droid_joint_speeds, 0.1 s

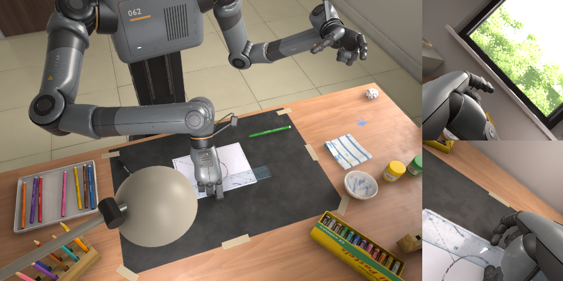R joints 61 38 -59 98 -145 89 -100, 562 -17 -1, -1 0 -100, 97 -26 -1, 19, tips 17 21 108, 26 69 109, 6 44 69, -13 40 60. L joints -2 13 46 119 -93 63 -147, 477 363 268, 56 -83 -1, -82 -56 -13, 71, tips 17 13 122, 29 -105 124, 6 -43 76, -13 -40 67. Torso joints 502. Camera 950 -175 741, -57 23 -79, 38 92 -1

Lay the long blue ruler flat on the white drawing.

[-0.08, -0.07, 0.13, -0.10, -0.08, 0.00, -0.14, 0.96, 0.000, 0.000, 0.000, 0.000, 0.000, 0.000, 0.000, 0.000, 0.000, 0.000, 0.000, 0.000, 0.00, 0.00, 0.00, 0.00, 0.00, 0.00, 0.01, 0.26, 0.000, 0.000, 0.000, 0.000, 0.000, 0.000, 0.000, 0.000, 0.000, 0.000, 0.000, 0.000, -0.002]
